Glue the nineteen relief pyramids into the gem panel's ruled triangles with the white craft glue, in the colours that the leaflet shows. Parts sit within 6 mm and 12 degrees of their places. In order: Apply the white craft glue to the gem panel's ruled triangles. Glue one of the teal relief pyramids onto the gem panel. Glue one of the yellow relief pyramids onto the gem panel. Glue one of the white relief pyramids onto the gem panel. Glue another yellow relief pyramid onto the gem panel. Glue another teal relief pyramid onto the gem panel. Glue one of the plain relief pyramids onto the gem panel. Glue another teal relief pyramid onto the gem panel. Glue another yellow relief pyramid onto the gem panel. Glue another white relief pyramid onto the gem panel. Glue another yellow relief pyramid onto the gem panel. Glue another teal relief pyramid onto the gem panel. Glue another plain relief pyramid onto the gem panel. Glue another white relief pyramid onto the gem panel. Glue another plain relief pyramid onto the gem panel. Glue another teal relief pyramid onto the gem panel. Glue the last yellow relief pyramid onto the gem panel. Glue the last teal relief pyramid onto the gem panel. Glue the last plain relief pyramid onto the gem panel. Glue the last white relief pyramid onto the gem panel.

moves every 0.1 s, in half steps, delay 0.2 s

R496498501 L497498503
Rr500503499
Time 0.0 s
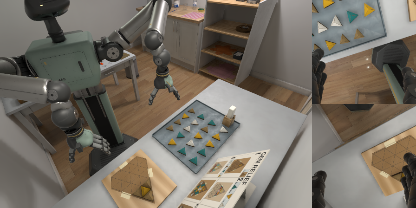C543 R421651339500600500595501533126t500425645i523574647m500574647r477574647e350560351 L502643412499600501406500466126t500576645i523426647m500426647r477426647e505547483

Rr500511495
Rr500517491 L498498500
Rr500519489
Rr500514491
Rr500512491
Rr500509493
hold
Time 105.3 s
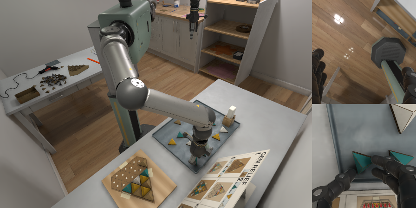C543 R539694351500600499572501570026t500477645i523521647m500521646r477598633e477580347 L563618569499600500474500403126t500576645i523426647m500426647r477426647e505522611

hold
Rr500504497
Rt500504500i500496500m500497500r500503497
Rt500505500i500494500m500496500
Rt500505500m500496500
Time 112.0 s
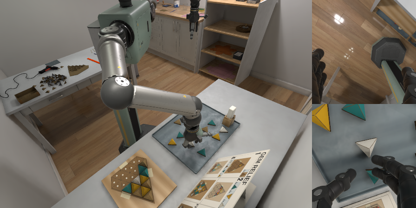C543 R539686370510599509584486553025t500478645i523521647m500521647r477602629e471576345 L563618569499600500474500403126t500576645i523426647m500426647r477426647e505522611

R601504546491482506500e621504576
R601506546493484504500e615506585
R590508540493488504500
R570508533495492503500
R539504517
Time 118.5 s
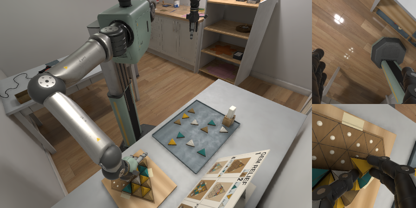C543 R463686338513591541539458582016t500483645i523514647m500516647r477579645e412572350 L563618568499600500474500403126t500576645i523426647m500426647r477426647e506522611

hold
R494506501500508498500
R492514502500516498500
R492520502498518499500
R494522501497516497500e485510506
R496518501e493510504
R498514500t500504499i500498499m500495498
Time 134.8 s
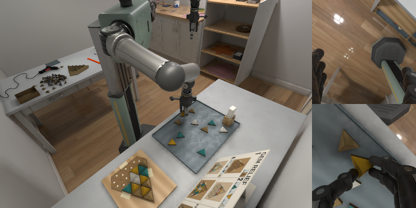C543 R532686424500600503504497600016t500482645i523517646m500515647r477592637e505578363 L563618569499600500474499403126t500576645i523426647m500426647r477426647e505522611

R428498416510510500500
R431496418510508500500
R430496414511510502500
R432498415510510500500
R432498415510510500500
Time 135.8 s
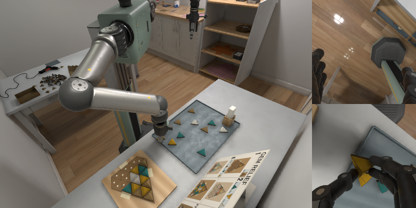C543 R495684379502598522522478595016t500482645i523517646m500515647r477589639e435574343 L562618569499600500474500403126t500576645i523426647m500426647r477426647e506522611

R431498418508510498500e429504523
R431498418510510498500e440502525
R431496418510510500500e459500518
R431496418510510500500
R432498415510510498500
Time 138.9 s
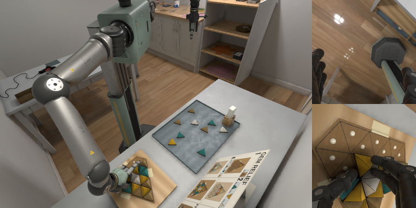C543 R453693329516590541541456580021t500479645i523520646m500518647r477589639e417572348 L562618569499600500474500403126t500576645i523426647m500426647r477426647e506522611

Rr500509493
Ri500501500r500510492
Rr500505496
R500482500t500499500i500502500r500505496
R500450502
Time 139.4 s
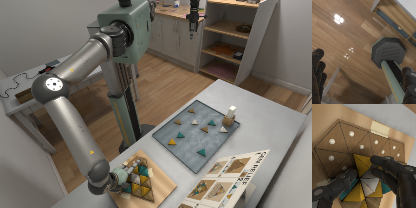C543 R453693329516590541541456580024t500479645i523519646m500520647r477595635e416572348 L562618568499600500474500403126t500576645i523426647m500426647r477426647e506522611

R521442511496504501500i500501500r500504496
R562462526493506504500t500499500r500504497
R591486536489508505500
R604498539487508505500r500504496
R606500538487508505500r500502498
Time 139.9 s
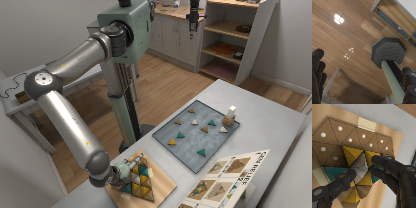C543 R459684331516591538544459580025t500478645i523521646m500520647r477599632e411570350 L562618569499600500474500403126t500576645i523426647m500426647r477426647e506522611

R604502539487510507500
R602502537487510505500
R602502539487510505500
R600502540487510507500
R602502539487508507500
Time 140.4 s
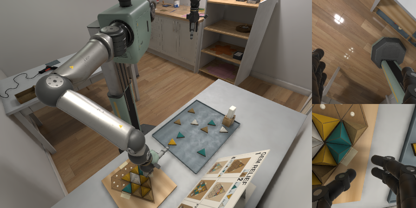C543 R488685341513596525552472580025t500477645i523521646m500520647r477603629e422572346 L563618568499600500474500403126t500576645i523426647m500426647r477426647e506522611

R604502539485508508500
R604502539485510508500e616508493
R604502539487510507500e622504502
R602500539487508507500
R602504539488508509500
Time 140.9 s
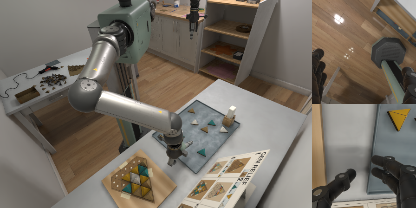C543 R516686351508599512561486578025t500477645i523521646m500520647r477603629e448575342 L563618568499600500474500403126t500576645i523426647m500426647r477426647e506522611

R602506539489508507500
R595508537493506504500
R579508530495504503500
R554506520497502503500
R523502509
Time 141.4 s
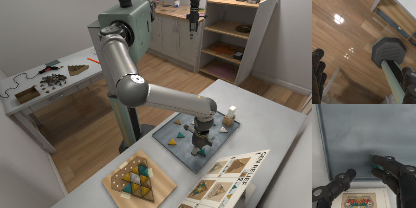C543 R544687360502600502567497574025t500477645i523521646m500520647r477603629e480577348 L563618569499600500474500403126t500576645i523426647m500426647r477426647e505522611

R502498501
hold
hold
hold
hold
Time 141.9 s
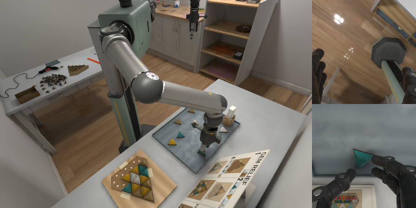C543 R552688363500600500568500573025t500477645i523521646m500520647r477603629e488579352 L562618569499600500474500403126t500576645i523426647m500426647r477426647e505523611

R500500500
hold
hold
R496498499
hold
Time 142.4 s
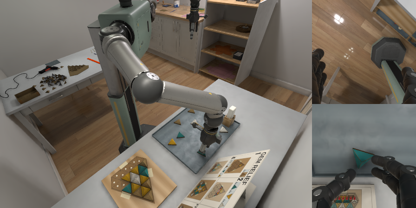C543 R552689363500600501568499573025t500477645i523521646m500520647r477603629e489579352 L563618569499600500474500403126t500576645i523426647m500426647r477426647e505522611

R498500500
R498516500
R496532501498500500500e517510510
R494536501
R496528501
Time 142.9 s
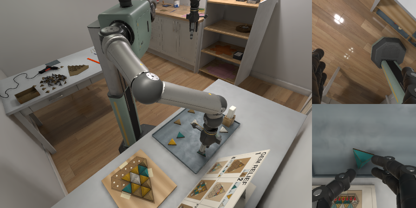C543 R552690362500600501568499573025t500477645i523521646m500520647r477603629e489580352 L563618569499600500474500403126t500576645i523426647m500426647r477426647e505522611

R496516501
hold
hold
Rt500502500i500499500m500497499
Rt500505500i500495500m500494499
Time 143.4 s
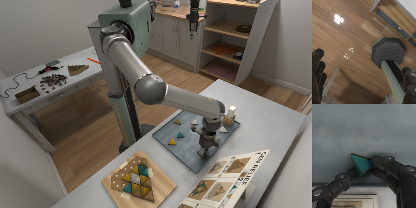C543 R551696363500600500568500573025t500477645i523521646m500520647r477603629e491582354 L563618569499600500474500403126t500576645i523426647m500426647r477426647e505522611

R498500499m500494500
Rt500505500i500495500
Rt500501500i500499500m500499500
Rt500504499i500497499m500498499r500498502
R496494501t500505498i500496498m500497498r500494505
R496468499t500506498i500495498m500495498
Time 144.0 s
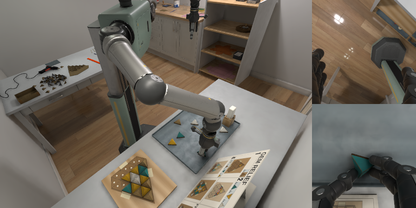C543 R551696362500600500568500573017t500481645i523518647m500516647r477603629e491582354 L563618569499600500474500403126t500576645i523426647m500426647r477426647e505522611

R489442497501502498500r500494505
R459444485505508497500r500494505
R425462471507514496500r500494505
R404480459509518494500r500494504
R397492457510520491500r500499501
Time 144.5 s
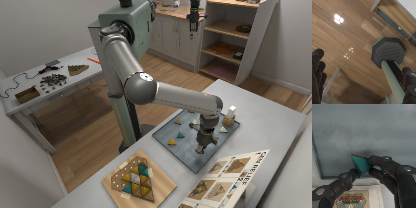C543 R546687360502600502571497571016t500482645i523517646m500515646r477595635e484578350 L563618569499600500474500403126t500576645i523426647m500426647r477426647e505522611

R395496457510522491500r500501499
R398496461508520492500r500500499
R398496461508520492500r500501499
R400496462508520492500
R398496461508520490500
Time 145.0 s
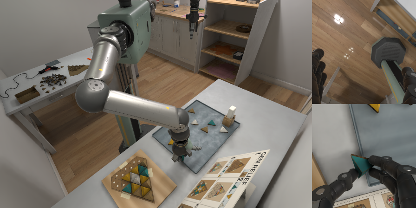C543 R518685349511599509582486555016t500482645i523517646m500515646r477590639e450575342 L562618568499600500474500403126t500576645i523426647m500426647r477426647e505522611

R396496459508522490500
R396494459508522490500e394490532
R398496461508520490500
R398496461505520488500
R396496461505520488500
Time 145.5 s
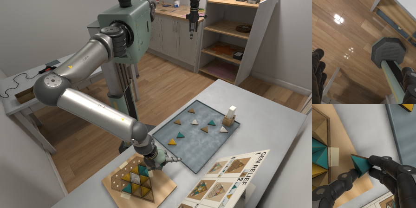C543 R491684339522597513590475536016t500482645i523517646m500515646r477590639e419572347 L562618569499600500474500403126t500576645i523426647m500426647r477426647e505522611

R396496461505520488500e424490545
R398496461503520489500e429498546
R398496463503522489500e438492544
R400498462503520489500e452496540
R419510470502516491500
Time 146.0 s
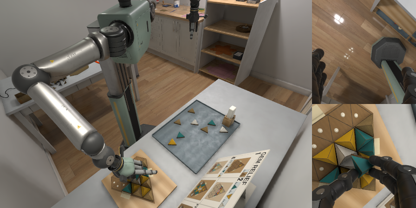C543 R463683328534593512592464518016t500482645i523517646m500515646r477591639e396569359 L562618569499600500474500403126t500576645i523426647m500426647r477426647e506522611

R441520479501512494500
R471514489
R491506496500502500500
hold
R500498502
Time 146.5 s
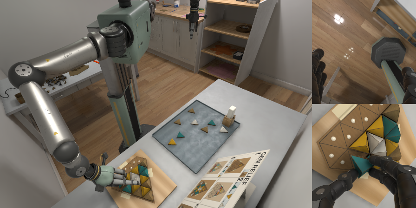C543 R447686322541591509591458507016t500482645i523517646m500515646r477591639e389569365 L562618569499600500474500403126t500576645i523426647m500426647r477426647e506522611

hold
hold
R497498503
hold
R499498502
hold
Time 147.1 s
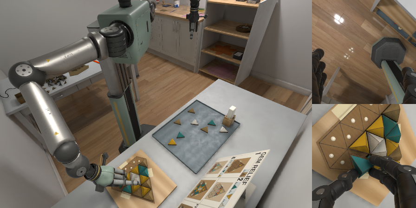C543 R447686322541591509591458507016t500482645i523517646m500515646r477591639e389569365 L562618569499600500474500403126t500576645i523426647m500426647r477426647e506522611

hold
R499516502500504498500e503504497 Le505492503
R497534505498508499500
R497532503
R499522502t500504499i500496499m500496499r500503498
R500510502t500501500i500499500m500499500r500501499
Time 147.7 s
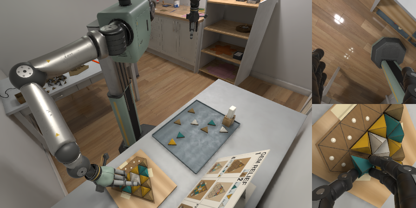C543 R447690322542591507591458504016t500482645i523517646m500515646r477591639e389571365 L563617569499600500474500403126t500576645i523426647m500426647r477426647e506521611

R499504502t500499500i500501500m500501500r500501500
hold
Rt500499500i500501500m500501500r500499501
Rt500498500i500502500m500502500r500499501
Ri500502500m500502500
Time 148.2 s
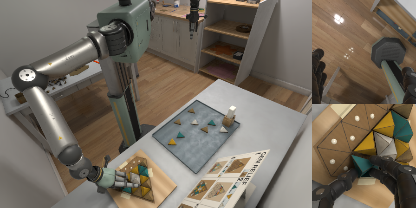C543 R447693322542591507591458504018t500481645i523518647m500516647r477592638e390572364 L562618569499600500474500403126t500576645i523426647m500426647r477426647e506521611

Rm500503500r500502498
Rr500507495
R499492502t500499500m500502500r500505496
R499466502t500498500i500501500m500502500r500511491
R504444509500498500500
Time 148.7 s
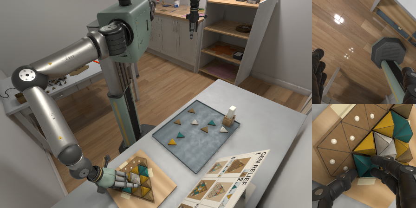C543 R447693322542591507591458504022t500479645i523520647m500519647r477590639e390572364 L562618569499600500474500403126t500576645i523426647m500426647r477426647e506521611

R525452535499490504500
R550474564498482509500
R564490577496476509500r500506495e512490489
R567500583497474511500r500506495e518502481
R568502585497474511500r500506494
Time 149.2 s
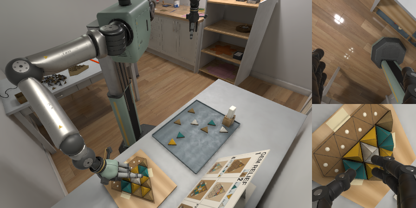C543 R452684329538592509591461511026t500477645i523521647m500521647r477597634e388566366 L562618569499600500474500403126t500576645i523426647m500426647r477426647e506521611

R568502585497474511500r500503497
R566502585497476511500
R565502583496476509500r500503497
R568502585494474510500e568516459
R566500585494474510500e580522456
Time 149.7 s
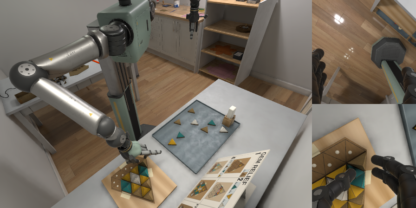C543 R471684352526596513590471534026t500477645i523521647m500521647r477600631e397567358 L562618569499600500474500403126t500576645i523426647m500426647r477426647e506521611

R568500586494474510500
R566502585494476508500
R565502583492476508500
R566502585492474508500
R566502585492474508500
